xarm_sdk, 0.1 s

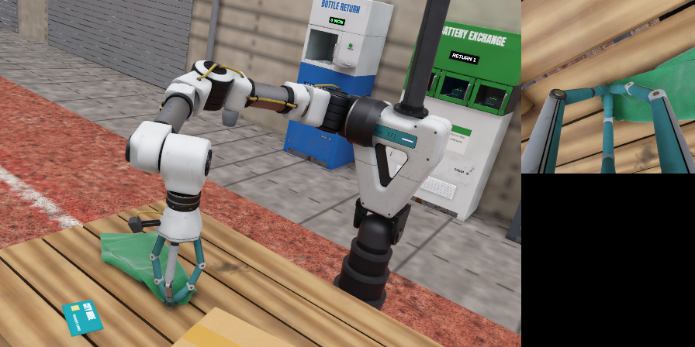R 682 -142 13, 0 0 -100, -82 -57 0, 4, tips 0 -7 200, 8 5 200, -8 5 200. Base. Camera 1228 371 589, -78 -52 -36, -60 78 17
arm.set_servo_cartesian([682.3, -141.6, 13.1, -179.9, 0.2, -55.5])
arm.set_gripper_position(18)
arm.move_thumb(0.0, -6.6, 200.5)
arm.move_index(7.6, 4.6, 200.0)
arm.move_middle(-7.8, 4.8, 200.2)
base.move(0.0, 0.0, 0.0)

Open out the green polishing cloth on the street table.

arm.set_servo_cartesian([681.5, -142.0, 10.0, -180.1, 0.2, -55.4])
arm.set_gripper_position(52)
arm.move_thumb(0.0, 11.6, 193.7)
arm.move_index(-12.8, -7.6, 191.2)
arm.move_middle(12.5, -7.2, 191.4)
base.move(0.0, -0.1, 0.0)
